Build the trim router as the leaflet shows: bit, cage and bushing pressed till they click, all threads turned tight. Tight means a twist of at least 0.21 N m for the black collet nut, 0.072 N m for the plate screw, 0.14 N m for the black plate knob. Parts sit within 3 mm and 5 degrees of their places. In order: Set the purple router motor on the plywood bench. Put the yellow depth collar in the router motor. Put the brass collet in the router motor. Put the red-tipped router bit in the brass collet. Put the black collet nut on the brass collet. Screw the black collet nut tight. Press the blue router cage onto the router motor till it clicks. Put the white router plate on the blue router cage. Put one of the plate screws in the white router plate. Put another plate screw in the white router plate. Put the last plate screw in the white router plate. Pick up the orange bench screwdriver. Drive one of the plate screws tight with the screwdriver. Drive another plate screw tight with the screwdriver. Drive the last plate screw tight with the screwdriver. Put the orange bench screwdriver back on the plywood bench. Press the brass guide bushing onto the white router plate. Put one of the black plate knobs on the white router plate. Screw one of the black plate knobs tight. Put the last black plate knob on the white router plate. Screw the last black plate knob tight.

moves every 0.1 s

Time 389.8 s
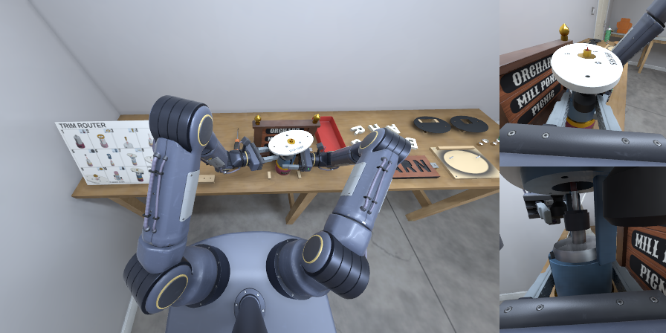C556 R537660369400503505505500600077e594590326 L527641363590524536537500407039e468555311 E497556

L525500512e516507502
L524499504
L510500492
L489499484
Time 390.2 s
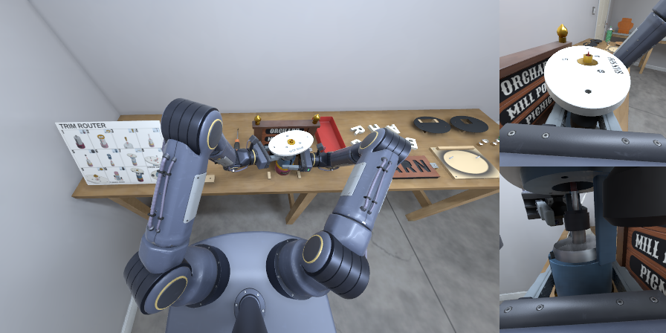C556 R537660368400502504504499600077e594590326 L534642364590524537538501408040e473556310 E497556

L475499481
L476499490
L488499504
L510499512e507506503
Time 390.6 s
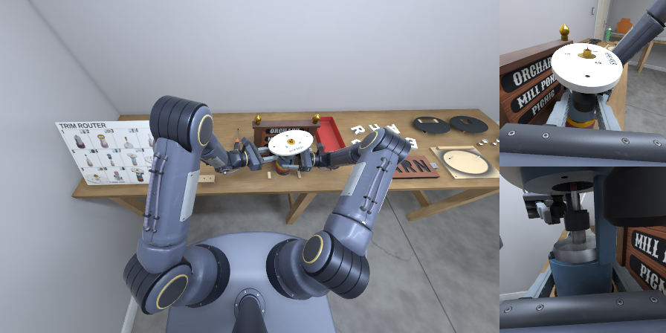C556 R537660369400503505505500600077e594590326 L527641363590524536537500407039e469555311 E497556

L525499513e516508501
L522499509
hold
hold
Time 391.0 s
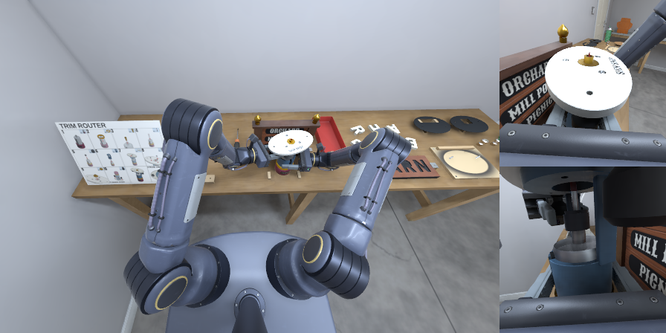C556 R537660369400503506506500600077e594590326 L534641366590524536537500407039e473557311 E497556

hold
L501499494
L501499488
L488499483
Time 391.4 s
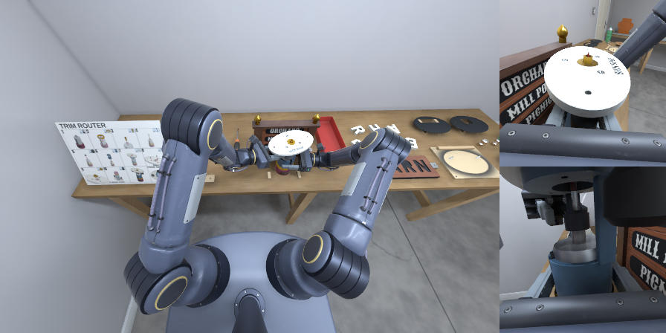C556 R537660368400502504504499600077e594590326 L534641364590524537538501408040e473556310 E497556

L475500481
L477500490
L489499505
L510499512
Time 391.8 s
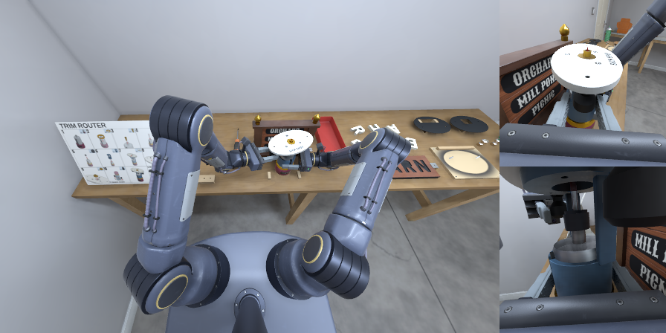C556 R537660369400503505505500600077e594590326 L527641363590524536537500407039e469555311 E497556

L525500512e515507501
L524499503
L510499491
L489499484
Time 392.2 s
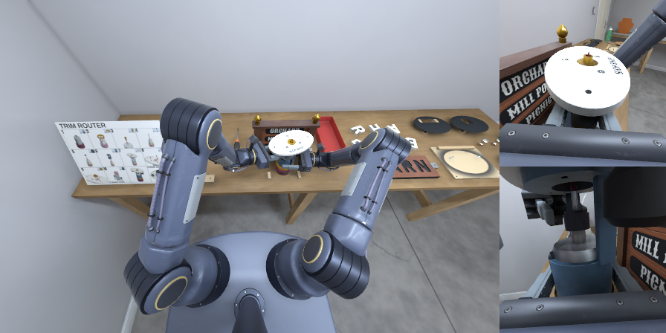C556 R537660368400502504504499600077e594590326 L534641364590524537538501408040e473556310 E497556

L475500482
L476500490
L489499505
L510499513e508506503
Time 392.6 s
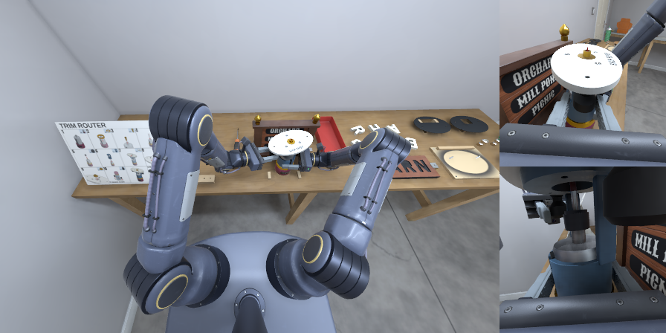C556 R537660369400503505505501600077e594590326 L527641363590524536537500407039e469555311 E497556

L525500512
L523499503
L510499492
L490499484
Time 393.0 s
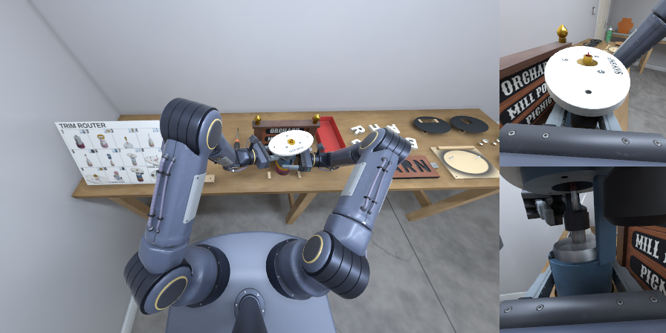C556 R537660368400502504504499600077e594590326 L534641364590524537538500408040e473556310 E497556

L476500482
L477500490
L489499505
L509499513e507506503
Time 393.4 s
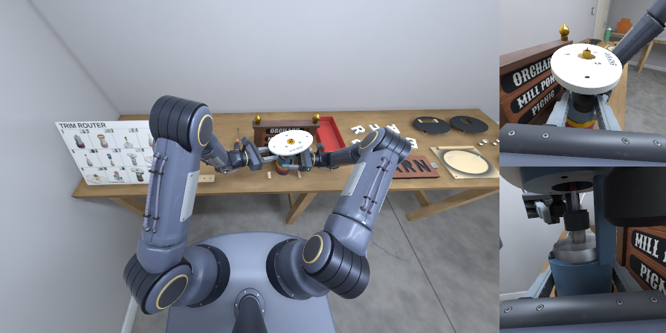C556 R537660369400503505505501600077e594590326 L527641363590524536537500407039e469555311 E497556

L525499512e516507501
L524499503
L511499492
L489499484
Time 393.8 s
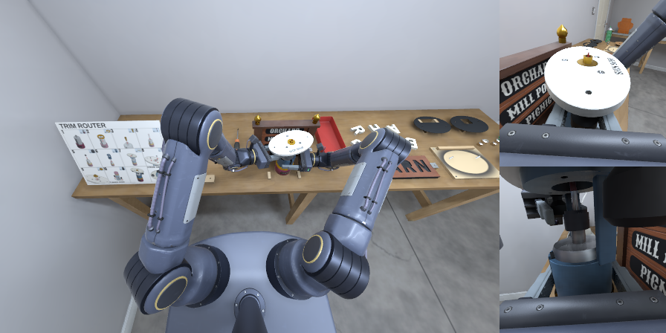C556 R537660368400502504504499600077e594590326 L534641364590524537538500408040e473556310 E497556

L475500482
L475500490
L488499505
L510499513
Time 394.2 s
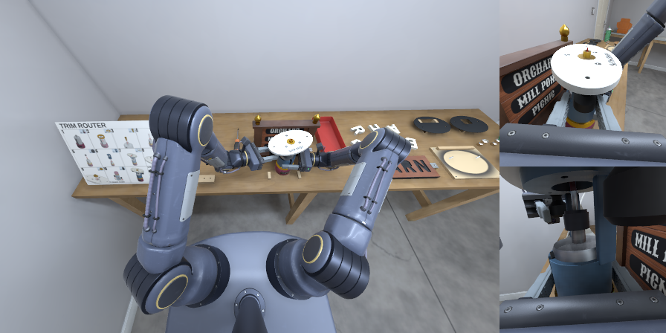C556 R537660369400503505505501600077e594590326 L527641363590524536537500407039e469555311 E497556

L526500512e516508501
L524499503
L511499492
L489499484
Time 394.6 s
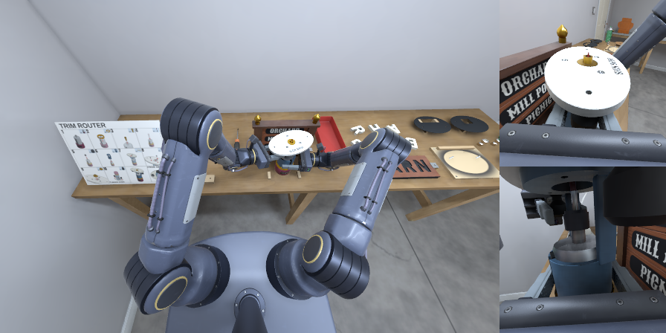C556 R537660368400502504504499600077e594590326 L534641364590524537538500408040e473556310 E497556

L475500482
L477500491
L489499505
L510499512
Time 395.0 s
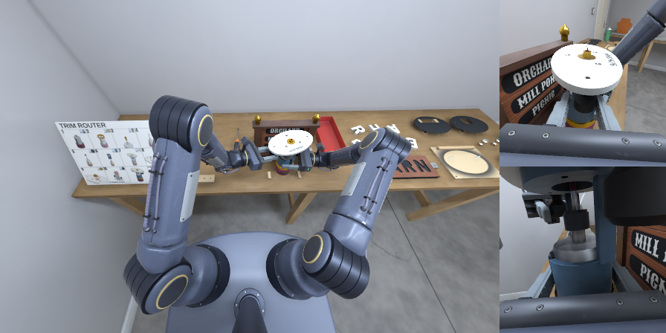C556 R537660369400503505505501600077e594590326 L527641363590524536537500407039e469554311 E497556

L525499512e516507501
L524499504
L511499492
L490500484
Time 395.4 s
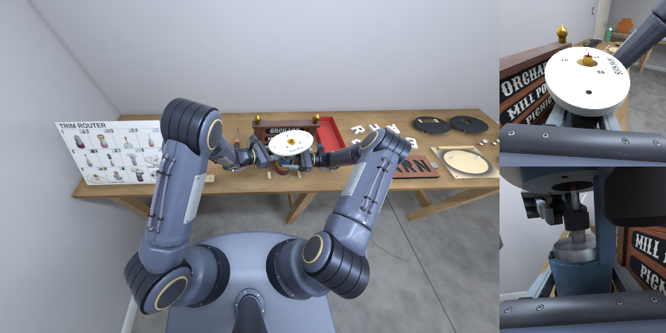C556 R537660368400502504504499600077e594590326 L534641364590524537538500408040e473556310 E497556

L476500482
L477500491
L487499505
L510499513
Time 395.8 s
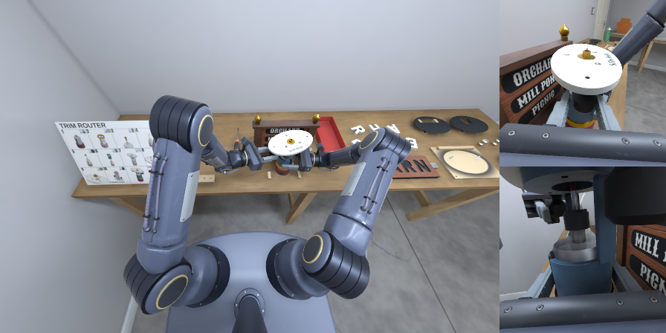C556 R537660369400503505505501600077e594590326 L527641363590524536537500407039e469554311 E497556

L526499512e515507501
L525499504
L511499492
L490499484
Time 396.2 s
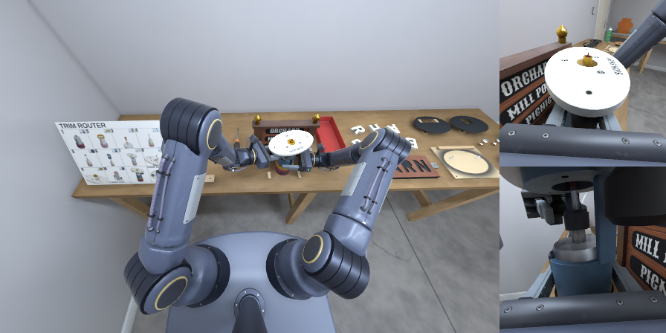C556 R537660368400502504504499600077e594590326 L534641364590524537538500408040e473556310 E497556

L476500482
L476500491
L487499505
L510499513e507506503
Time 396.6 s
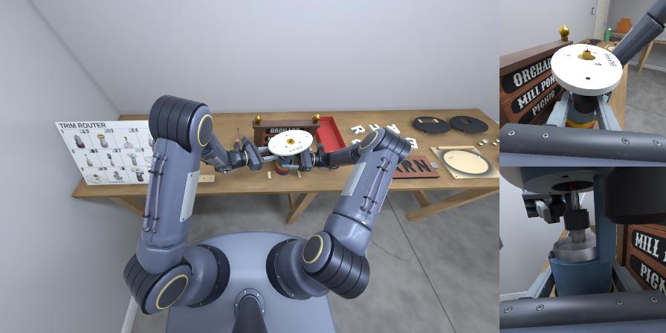C556 R537660369400503505505501600077e594590326 L527641363590524536537500407039e469554310 E497556

L526500512e516507501
L524499503
L511499492
L490499484
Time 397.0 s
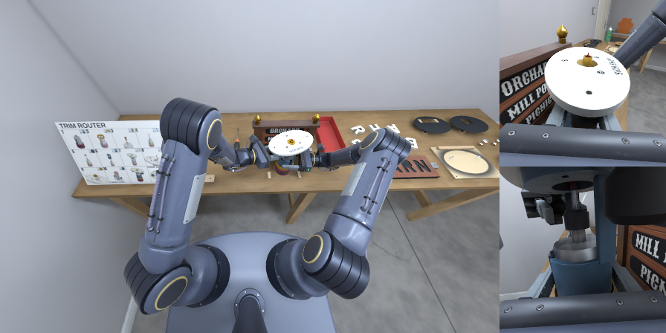C556 R537660368400502504504499600077e594590326 L534641364590524537538500408040e473555310 E497556

L476499482
L478499488
L488500499
hold
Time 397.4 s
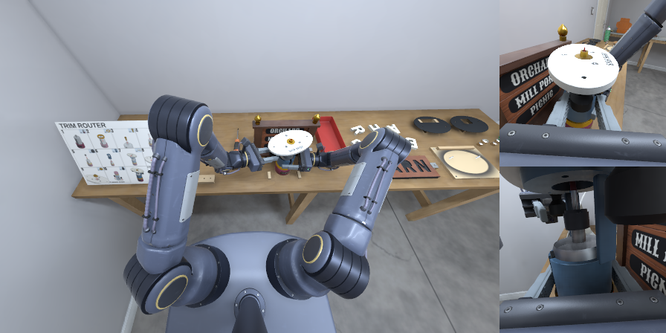C556 R537660368400503505505501600077e594590326 L527641361590524536537500407038e469554310 E497556

L499499501
hold
hold
L496500498500499500500
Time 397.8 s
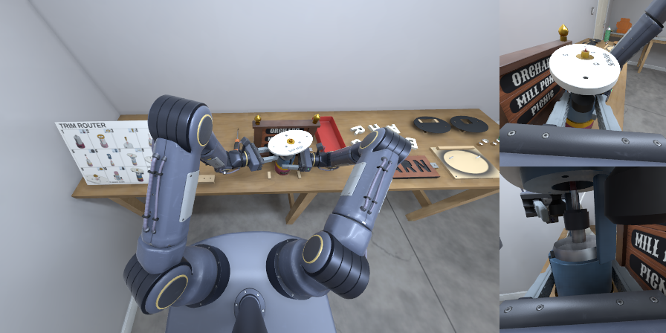C556 R537660368400503505505501600077e594590326 L527641362590524536537500407038e469554310 E497556

L493500498
L493499501
L498499505e502503502
L513499510e510505502
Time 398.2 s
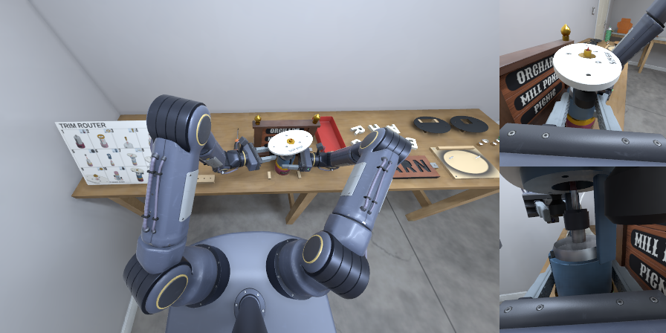C556 R537660369400503506506501600077e594590326 L525641363590524537538500407039e468554311 E497556

L526499513e516507501
L524500504
L512499493
L489500485
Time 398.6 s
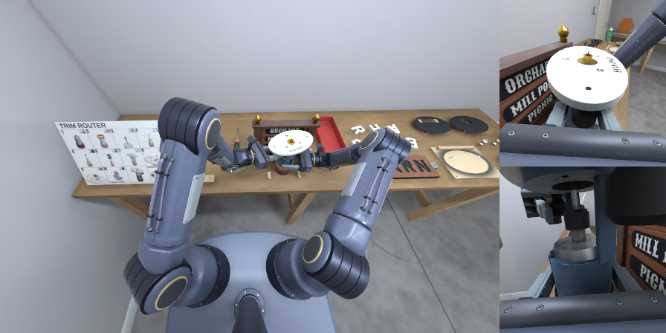C556 R537660368400502505505500600077e594590326 L532641363590524537538500408038e472555310 E497556

L475499483
L475499495
L489499506
L511499513
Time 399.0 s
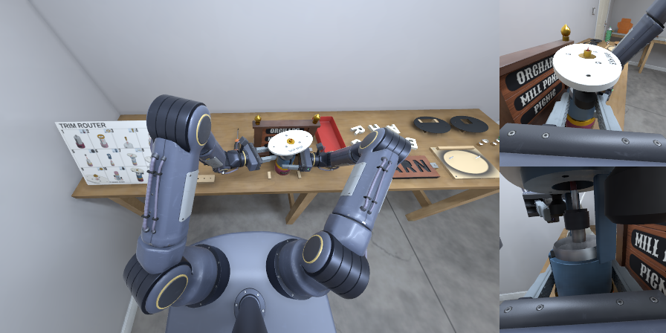C556 R537660369400503506506501600077e594590326 L525641363590524537538500407039e468554310 E497556

L525499513e516507501
L525499505
L511500493
L490500485
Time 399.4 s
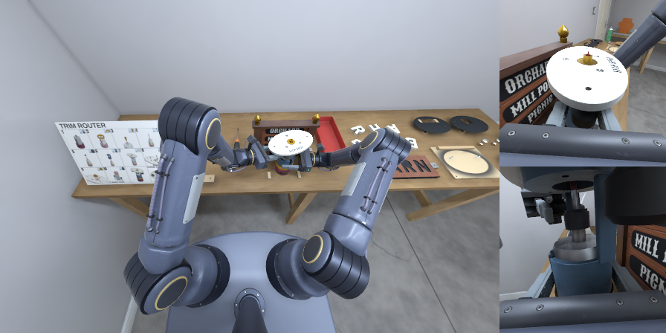C556 R537660368400502505505500600077e594590326 L532641363590524537538500408038e472555310 E497556

L475499483
L475499495
L488499506
L511499513
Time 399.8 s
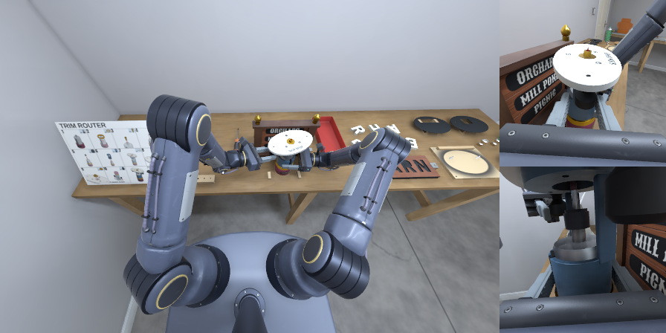C556 R537660369400503506506501600077e594590326 L525641363590524537538500407039e468554310 E497556

L526499513e516507501
L524499504
L511499493
L490500485
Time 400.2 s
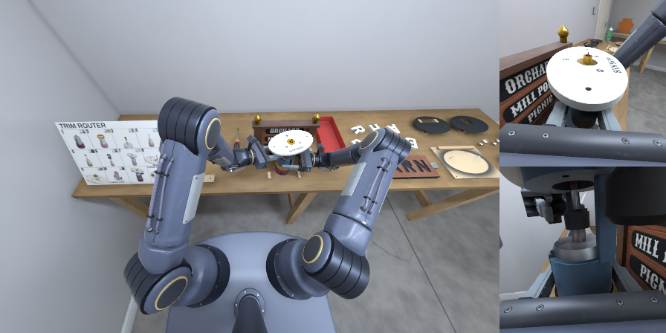C556 R537660368400503505505500600077e594590326 L532641363590524537538500408038e472555310 E497556

L476500483
L476499492
L488499499
L497499502
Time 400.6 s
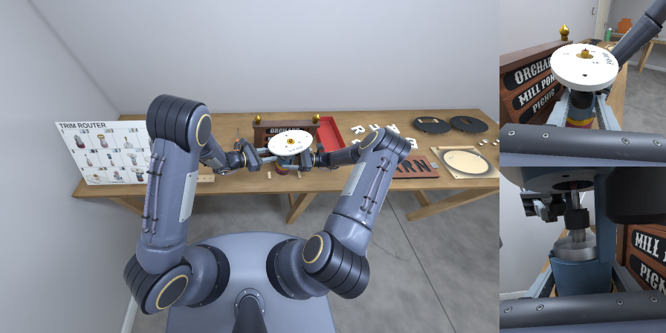C556 R537660368400503505505500600077e594590326 L525640361590524537538500408038e468553310 E497556

hold
hold
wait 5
L502499499500504500500
L504499500500508500500
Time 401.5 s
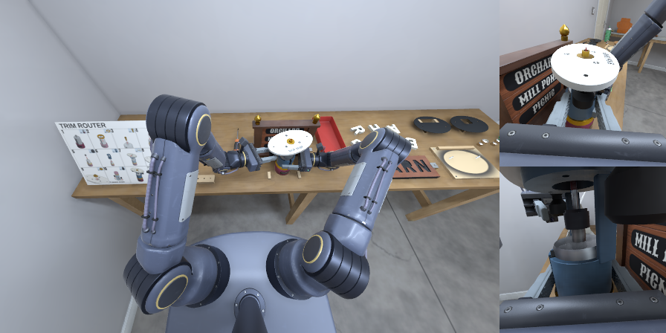C556 R537660368400503505505500600077e594590326 L525640361590524535536500407038e468554310 E497556

L504499501500509500500
L504499500500509500500
hold
hold
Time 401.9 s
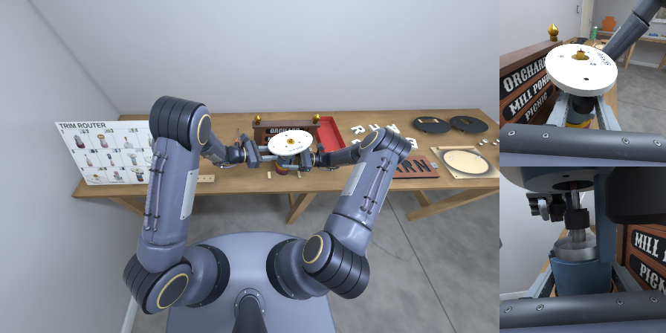C556 R537660368400503505505500600077e594590326 L527640362594524525525500403038e467556312 E497556

hold
L500499499500500500462
hold
hold
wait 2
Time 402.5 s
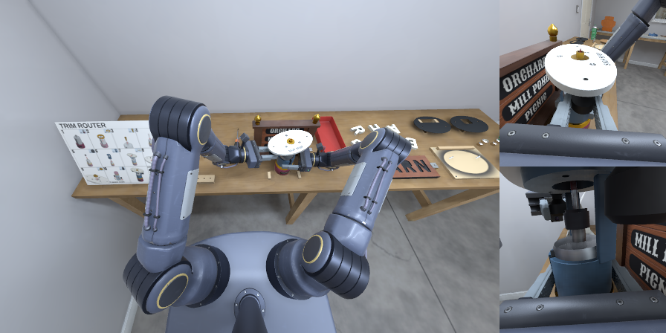C556 R537660368400503505505500600077e594590326 L527640362594525524525500403031e467556312 E497556

L499499499
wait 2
L500499500501492499500e505497496
L499499501501485499500
L498499502500479500500
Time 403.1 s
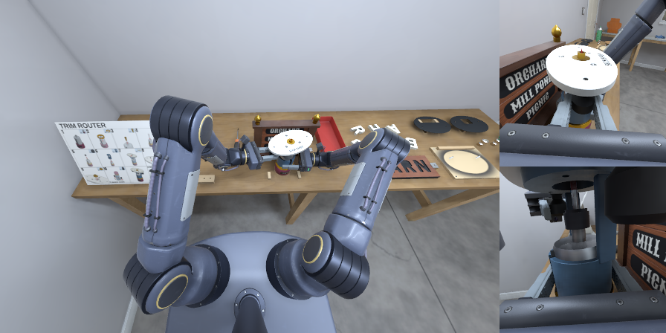C556 R537660368400503503503501600077e593590327 L527640362592524532533500406031e468555311 E497556

L498499503500478500500
L498499503500478500500
L498499503500480500500
L498499502500486500500
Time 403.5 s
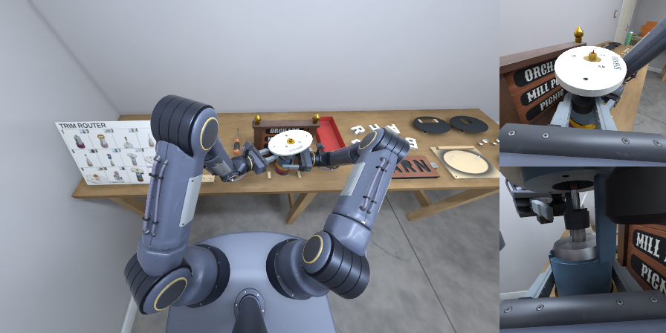C556 R537660368400503503503501600077e593591327 L527640362580524555557500418031e473552306 E497556

L498499501500492500500
hold
hold
R503499500 L499499501500499500500
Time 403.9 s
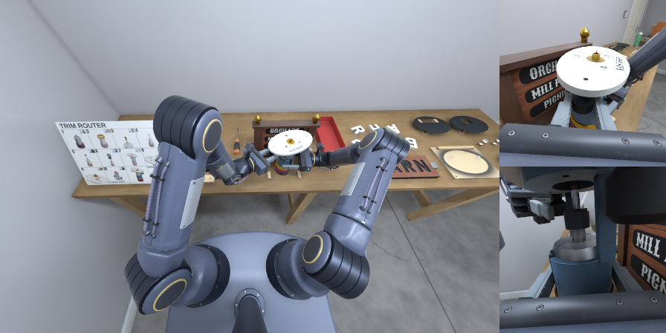C556 R537660368400503503503500600077e593590327 L527640363577524559561500420030e474551305 E497556

R503498500501503500527 L499499500500501500540
hold
L499499499
hold
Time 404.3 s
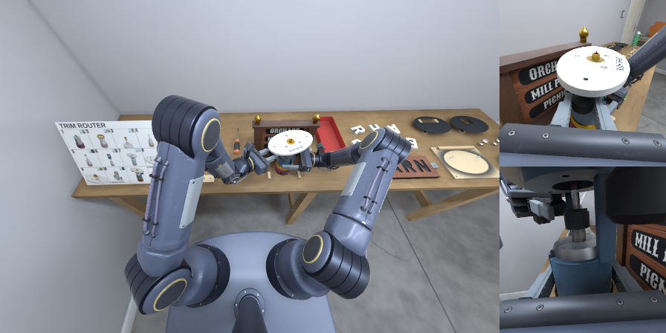C556 R537660368400503505505500600077e594590326 L527640363578524558559500419030e473551305 E497556

hold
L499500499500500500500
hold
L499499499
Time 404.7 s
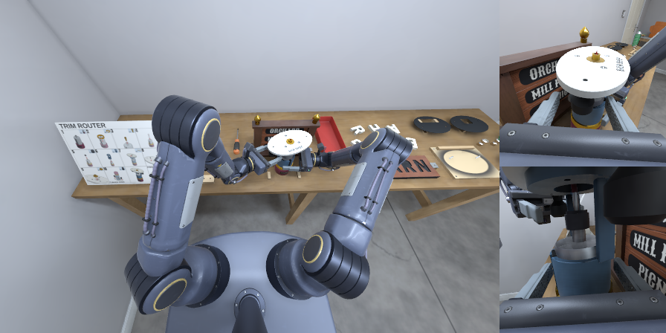C556 R538660368400503506506500600101e594590326 L526640363578524558560500420070e473551306 E497556

hold
hold
R500499499 L498499498
R509498499 L493497493e500498497
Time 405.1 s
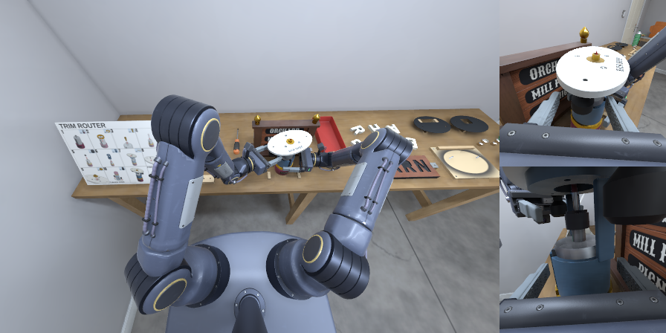C556 R538660368400503506506500600104e594590326 L526640362578524558560500420070e473551305 E497556

R520498498 L485495488
R529498497 L479493484
R532498496 L476492482
R533498497 L475492481
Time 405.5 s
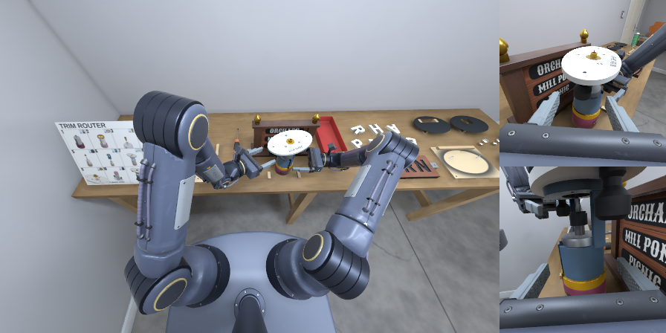C556 R551659368400503506506500600104e598591324 L517637356578524558560500420070e468548303 E497556

R533498497 L475492481
R529498497 L478493484
R524498497 L482494487
R513499498 L490496491
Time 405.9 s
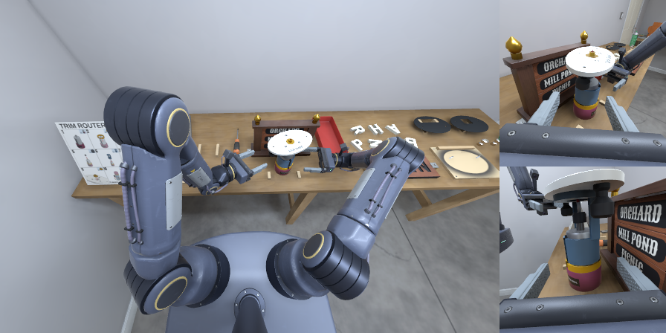C556 R563659367400503506506500600104e602593321 L509635350578524558560500420070e462544301 E497556

L496498496
hold
hold
hold
